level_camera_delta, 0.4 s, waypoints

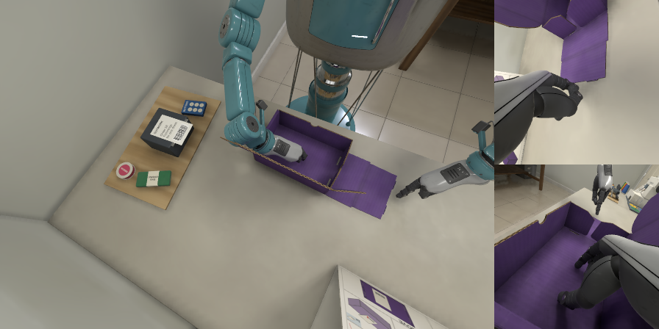R 70 640 287, 16 95 28, 87 0 -49, 34, tips 16 14 124, 14 81 125, 6 44 74. L 414 623 145, 20 97 -17, 96 -16 22, 0, tips 33 -78 94, 28 -106 124, 5 -40 64. Base. Camera 657, -10 93 37, 99 10 0

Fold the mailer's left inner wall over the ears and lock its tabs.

R498512501501501501505t494499500i497508500m500500500 L489514503500500500500t500499500i500496497m500500500 B500500500
